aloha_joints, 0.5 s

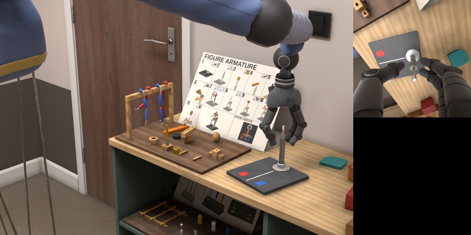R joints 56 56 -70 77 -77 -17 142, 763 -549 119, 1 0 -100, 81 -59 1, 37, tips 0 -30 177, 15 29 178, -15 29 178. Torso joints 921. Base. Camera -769 -1289 825, 75 56 -35, 60 -80 -1
[0.976, 0.969, -1.221, 1.351, -1.337, -0.293, 2.485, 0.24, 0.000, -0.030, 0.177, 0.015, 0.029, 0.178, -0.015, 0.029, 0.178, 0.921, 0.000, 0.000, 0.000]

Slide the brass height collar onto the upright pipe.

[1.117, 1.026, -1.342, 1.440, -1.355, -0.197, 2.550, 0.24, 0.000, -0.030, 0.177, 0.015, 0.029, 0.178, -0.015, 0.029, 0.178, 0.921, 0.000, 0.000, 0.000]
